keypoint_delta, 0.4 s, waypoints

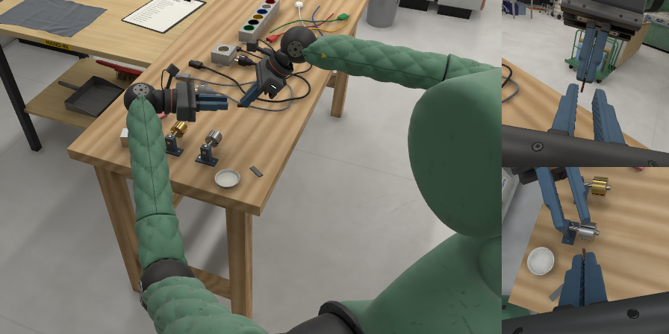R -16 779 1044, -62 78 -3, -5 0 100, 2. L -75 777 1035, 98 15 14, 14 0 -99, 18. Camera 951, 0 70 71, 100 0 0

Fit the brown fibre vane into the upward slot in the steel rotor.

R466506455505501568520502556 L403464416499500501499499501
